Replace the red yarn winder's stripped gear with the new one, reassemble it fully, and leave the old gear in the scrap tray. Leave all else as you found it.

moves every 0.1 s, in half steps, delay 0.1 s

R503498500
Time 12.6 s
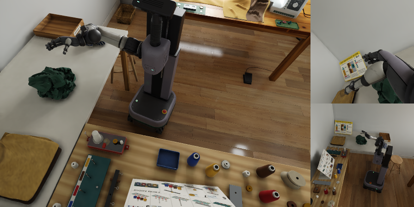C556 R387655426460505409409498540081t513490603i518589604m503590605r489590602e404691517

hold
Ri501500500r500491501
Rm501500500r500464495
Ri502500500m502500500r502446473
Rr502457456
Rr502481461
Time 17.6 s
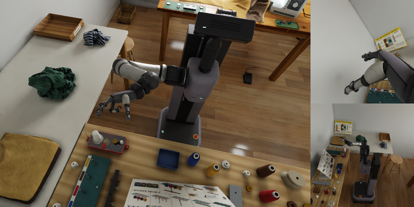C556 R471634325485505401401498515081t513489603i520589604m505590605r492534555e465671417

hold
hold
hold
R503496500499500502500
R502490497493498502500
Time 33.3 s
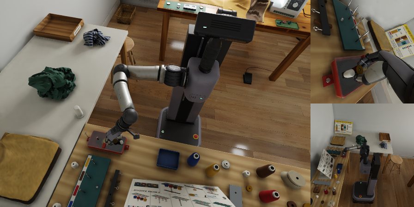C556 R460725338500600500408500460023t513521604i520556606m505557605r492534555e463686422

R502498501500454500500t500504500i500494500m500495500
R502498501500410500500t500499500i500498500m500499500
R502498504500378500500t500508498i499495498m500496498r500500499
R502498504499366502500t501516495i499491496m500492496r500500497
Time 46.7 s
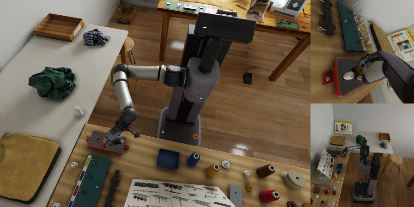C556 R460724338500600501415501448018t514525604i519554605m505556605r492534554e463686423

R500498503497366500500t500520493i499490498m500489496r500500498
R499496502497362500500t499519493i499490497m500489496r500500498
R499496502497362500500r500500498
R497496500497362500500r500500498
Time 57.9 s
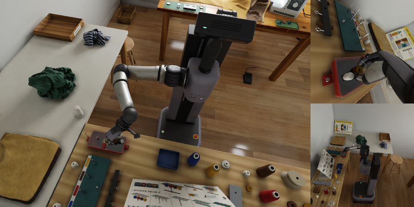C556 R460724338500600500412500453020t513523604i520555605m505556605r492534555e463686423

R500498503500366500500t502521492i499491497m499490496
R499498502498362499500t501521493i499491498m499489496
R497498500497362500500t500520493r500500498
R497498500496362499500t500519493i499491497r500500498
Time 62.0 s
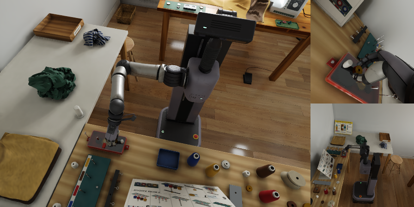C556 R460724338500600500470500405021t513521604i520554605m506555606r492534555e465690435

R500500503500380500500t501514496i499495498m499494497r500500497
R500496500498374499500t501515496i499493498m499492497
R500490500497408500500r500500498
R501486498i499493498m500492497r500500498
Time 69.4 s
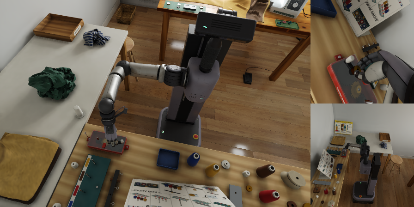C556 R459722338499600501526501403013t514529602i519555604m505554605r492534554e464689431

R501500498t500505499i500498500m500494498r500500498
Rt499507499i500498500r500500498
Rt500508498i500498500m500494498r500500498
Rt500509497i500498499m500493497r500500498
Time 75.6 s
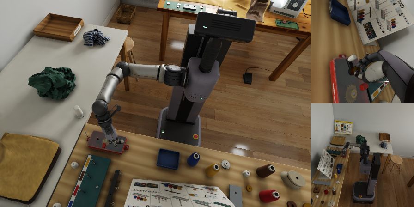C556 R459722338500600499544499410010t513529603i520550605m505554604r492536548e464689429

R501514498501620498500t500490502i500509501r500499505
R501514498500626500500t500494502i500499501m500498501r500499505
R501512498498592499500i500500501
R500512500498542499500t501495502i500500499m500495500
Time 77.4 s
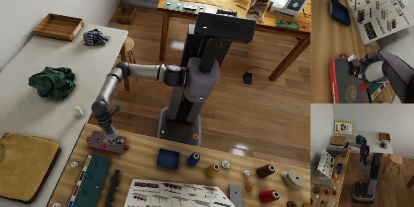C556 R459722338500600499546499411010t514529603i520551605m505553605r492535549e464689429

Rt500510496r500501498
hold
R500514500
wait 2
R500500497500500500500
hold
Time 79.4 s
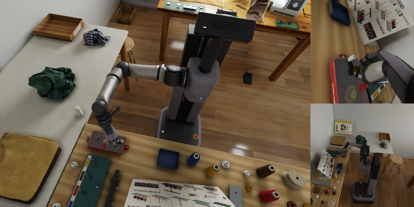C556 R459722338500600499546499411010t514529603i519551604m504552605r492536547e464689429

R502514501503588500500t499492501i501508501m501506500r500498508
R503514500503620500500t500490502i501508502m500506501
R501514498501626498500t500494502i501499501m500502501
R501512498498592499500t501499501i500497500m500497500
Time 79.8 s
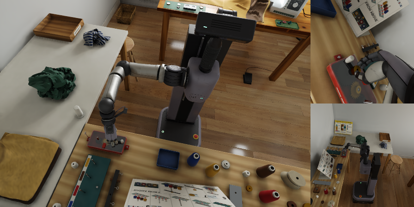C556 R459722338499600500507501400016t512529602i520557605m505557605r492534554e465690433

R503512500498542499500t502506499i499494498m500493498r500500498
R500514500500472500500t503511497i499494497m500492497
R500514500503416500500i499495498
R500514500503380500500r500500498
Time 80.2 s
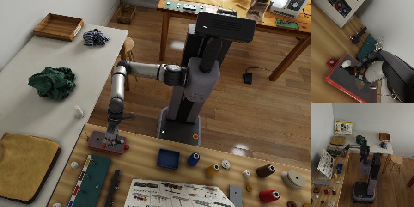C556 R460722338500600500474500403011t512529602i520552604m505554604r491534553e465691434

R501512498500372500500r500500498
R501506498498406499500r500500498
R501502498r500500498
hold
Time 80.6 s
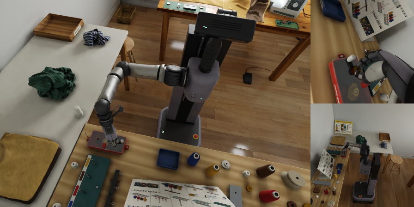C556 R459722338500600500540500408011t513530603i520552604m505554604r491534551e464689429

R503502500r500501498
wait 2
R503508500r500501498
R503512500
R503514500
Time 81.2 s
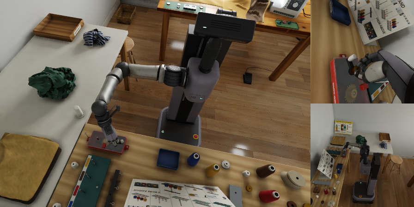C556 R459722338500600500546500411011t513530603i520552604m506554604r491535548e464689428

hold
hold
R500500497500500500500
hold
hold
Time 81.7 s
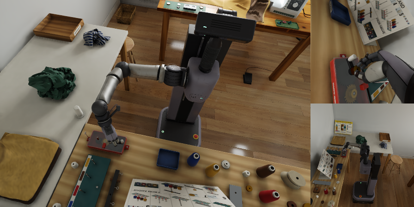C556 R459722338500600499546499411011t513530603i520552604m506554604r491536547e464689428

hold
hold
R501500498
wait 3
R503506500
R504512501502508501500t500505498i500499500m499498499r500500502
R504514501503544500500t499497501i500504501m500502501r500498505
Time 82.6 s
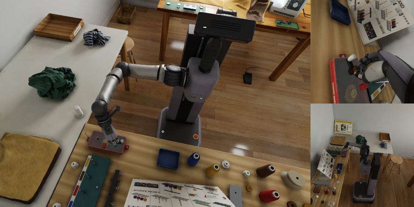C556 R459722338500600499546499411011t514529603i520552604m506554604r491536547e464689429

R503514500503588500500t499491501i500507501m500505501r500499505
R503514500501620498500t500490502i500508501m500506501r500499505
R503512500500626500500t501494502i500503501m500501500r500499504
R503512500498592499500t501501501i500496500m500495499
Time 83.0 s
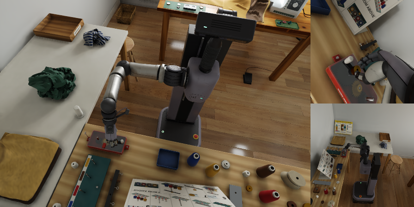C556 R459722338499600500498500400017t512528602i520558605m505558605r491534553e465690433

R503512500498542499500t502507499i500492499m500492498r500500499
R501512498501472498500t503510498i499492498m500492498
R500514500503416500500t503509498r500500497
R500514500503380500500r500500498
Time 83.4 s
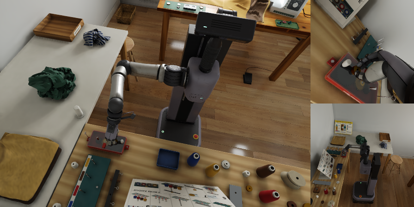C556 R459722338500600500480500402011t512530603i519552604m505554605r491534553e465691434

R501512498500374500500t502509497r500500498
R501508498498406499500r500500498
R501502498r500500498
hold
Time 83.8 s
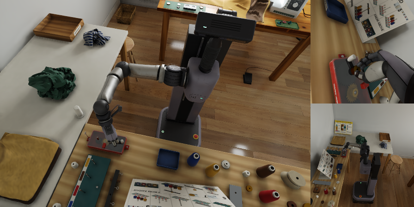C556 R459722338500600500543500410011t513530603i519552604m505554605r491534550e464689430

Rr500501498
R503502500
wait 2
R503508500r500501499
R503512500
R503514500
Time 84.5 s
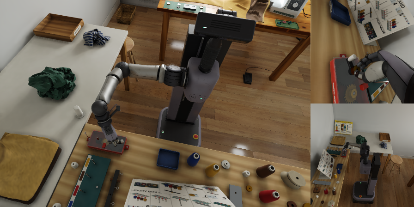C556 R459722338500600499546499411011t513530603i519552604m505554605r491535548e464689429

hold
hold
R500500497500500500500
hold
hold
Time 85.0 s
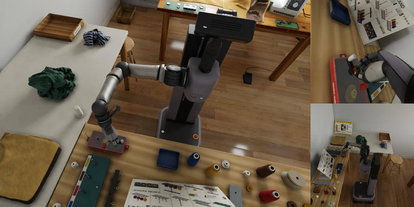C556 R459722338500600499546499411011t513530603i519552604m506554605r491536547e464689429

hold
hold
R501500498
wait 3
R503506500
R503512500503508500500t500505499i500499500m499498499r500500501
R504514501503544500500t499497501i500504501m500502500r500499504
R503516500503588500500t499491501i501506501m500505500r500500506
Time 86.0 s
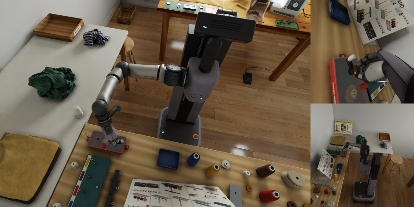C556 R459722338500600499544499410011t513529603i519552604m505553605r491536548e464689429

R503514500503620500500t500490502i501507501m500506501r500498506
R504514498500626500500t501494502i501498501m500497501r500499505
R503512500498592499500t501494502i500496500m500496500
R503512500498542499500i500494500m500495500r500500501
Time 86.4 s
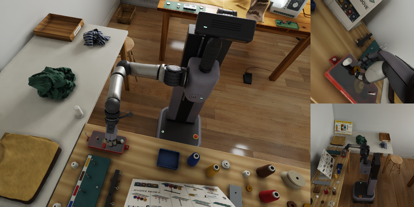C556 R459722338499600501480501402015t511528603i520556606m505556606r492534555e465691434

R500514500501472498500i500494500m500497500
R502514501503416500500i500495500m500499500
R499514502501380498500t501498501i499499499m500498499
R499512502500374500500t501502500i499497498m500497498r500500498
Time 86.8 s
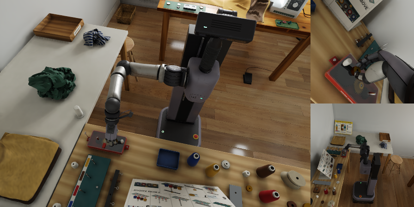C556 R460722338500600501498501400012t512528603i521552606m505553606r491534555e465691434

R499508502498408499500
R500502500498450499500r500500497
Rt500502500m500496499
Rt500503500i499497500r500500498
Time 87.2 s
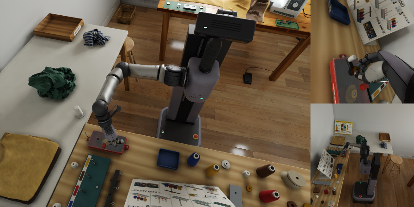C556 R459722338500600500546500411011t513528603i520550605m505553605r492534553e464689429

R502502501t500505499r500501498
Rt500506498i499497499m500495498
hold
Rt501508497i499496498m499494497r500501498
R502508501
R502514501t501510497i499495498m500493497r500501498
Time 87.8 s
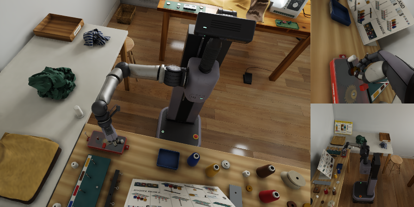C556 R459722338500600500546500411010t513528603i519550605m505553605r491535550e464689428

hold
hold
hold
R500500500t501508498i500496499m500495498r500500499
R500490500502506501500t500501499i500503500m500501499r500499502
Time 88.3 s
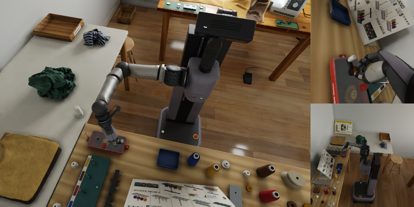C556 R459722338500600499546499411010t513528603i519550604m505552605r491536548e464689428

R502488501502544501500t500491501i500510501m500507500r500498506
R502488501500590500500t499488502i500512501m500509501r500499506
R504492501500622500500t499489502m500508501r500499505
R506494499498634499500
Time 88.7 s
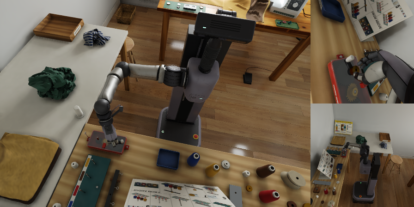C556 R459721338500600501526501403023t513522604i519558605m505558605r492534553e464690431

R504498498498636499500t500498500
R502498497497638500500
R501498496499638502500
R501496496499632502500
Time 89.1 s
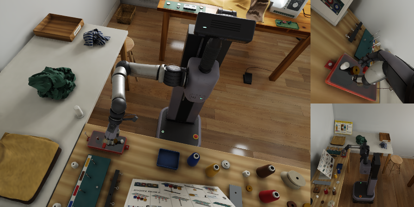C556 R460720338501600501449501414032t512517605i520562606m505562605r492534555e464690432

R500498497499594502500
R501498498
hold
hold
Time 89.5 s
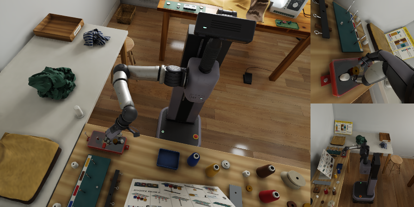C556 R460720338500600500409500459032t512517605i520562606m505562605r492534555e463685421

hold
R500508500
R502516501
R500522503
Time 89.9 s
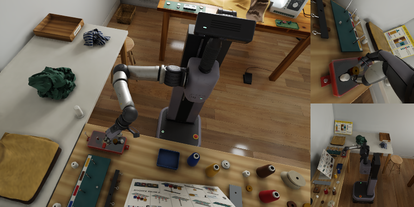C556 R460720338500600500409500460032t512517605i520562606m505562605r492534555e463685421

R502520501t500505500i500495500m500496500
Rt500506500i500494500m500495500
R502506501500502500500t500506500i500494500m500495500
Rt500505500i500494500m500495500
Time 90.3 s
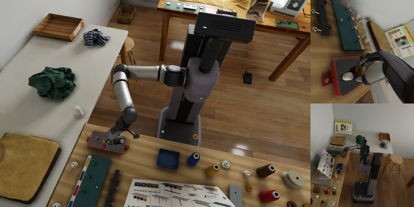C556 R459724338500600500409500459026t512520605i520558606m505559605r492534555e463686422

R502500501500492500500t500500499i500494500m500495500
R501500498500454500500i500499500m500495500
R503498500500418500500t500504499i500497499m500499499
R502496501499424502500t501512497i499495498m500497498r500500499
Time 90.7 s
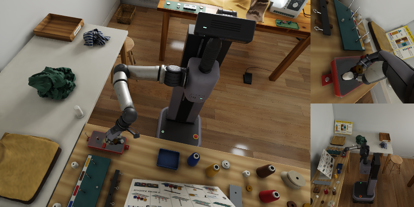C556 R459724338500600501411501453020t513521604i520554606m505554606r492534555e463686423

R502492501499448502500t501515497i499493498m500496498r500500497
R503494500500438500500i499492498m500495498
R503496500500408500500t501513496i499491497m499494498
R502498501500378500500t502511497m499495498r500500498
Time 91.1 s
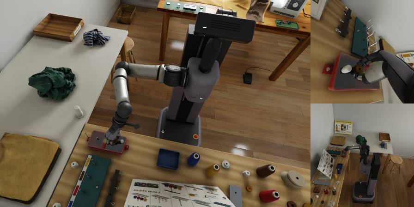C556 R459724338500600501437501422017t512524604i520555606m506554605r492534553e464690431

R500496500497366500500t503513496m500494498r500500498
R500494500497364500500t503515496i498490497r500500498
R501494498497370500500t503516495i498489497m500493497r500500498
R503494500497408500500r500500498
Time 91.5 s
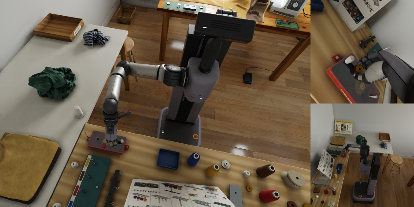C556 R459724338500600501507501400017t512525604i520554606m505554605r492534551e465691433

R504494498497450500500r500501498
Rr500501498
Rt502511497i499491497m500496499
Rr500501499
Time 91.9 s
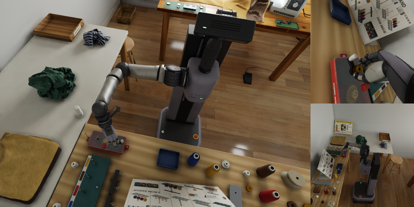C556 R459723338500600499547499411016t512525604i520554606m505553605r492535548e464689429

R502496501
R502484501t502511497i498492498r500501499
R502470501
R503452500m500497499
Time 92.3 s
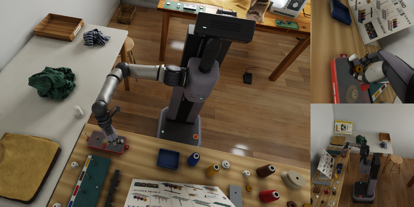C556 R459723338500600500547500412017t512524604i520554606m505553605r492536547e464689429

R503442500t502510498
R503436500
R504434501
R513446503502506501500
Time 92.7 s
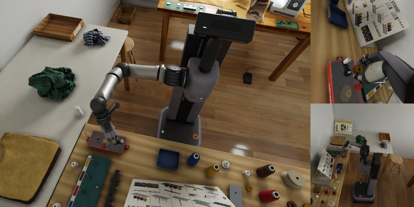C556 R459714338500600499547499412017t513524605i520554606m505553605r492536547e464688427

R526466505503512500500
R547498508501518498500
R564526512501522498500
R579554516501528498500
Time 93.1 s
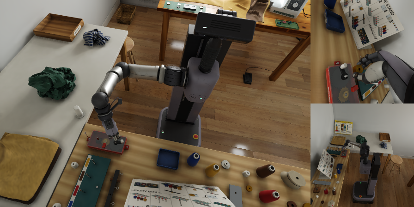C556 R463707339500600500542500409017t513524605i520554606m505553605r492536547e464687427

R589572518501534498500t501512497
R589584518500536497500t501513496i499491497m500496498e511520551
R583588516500536497500t501515496i499490497m500495498
R566582513500530497500
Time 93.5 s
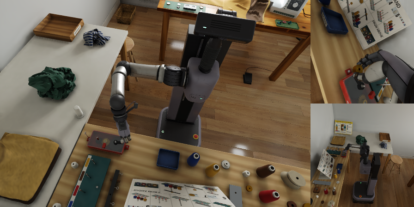C556 R477718342501600501524501403017t513524605i520554606m505553605r492536547e465692435

R547572508501524498500
R525560504501516498500
R512548501t502512496i498491497m500497499
R503534500t502510497i498493497m500498499
